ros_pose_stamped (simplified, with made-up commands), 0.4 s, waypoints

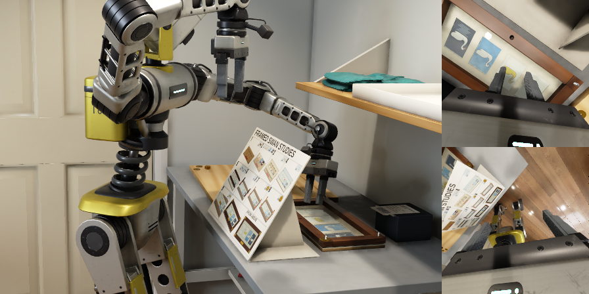R 303 -157 435, 0 0 -100, 0 -100 0, 110. L 426 301 67, -5 -32 -95, -81 56 -15, 39. Base. Camera 750 -1550 600, -31 93 -20, 95 32 3
right_pose: {position: {x: 0.3034, y: -0.1568, z: 0.4346}, orientation: {x: -1.000, y: 0.000, z: 0.000, w: 0.001}}
right_gripper: {position: 0.1100}
left_pose: {position: {x: 0.4257, y: 0.3010, z: 0.0668}, orientation: {x: 0.448, y: -0.879, z: 0.132, w: 0.097}}
left_gripper: {position: 0.0394}
base: {forward: 0.0000, left: 0.0000, turn_left: 0.000}

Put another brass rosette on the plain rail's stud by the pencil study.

right_pose: {position: {x: 0.3033, y: -0.1568, z: 0.4347}, orientation: {x: -1.000, y: 0.000, z: 0.000, w: 0.000}}
left_pose: {position: {x: 0.3432, y: 0.4259, z: 0.0641}, orientation: {x: 0.565, y: -0.811, z: 0.112, w: 0.101}}
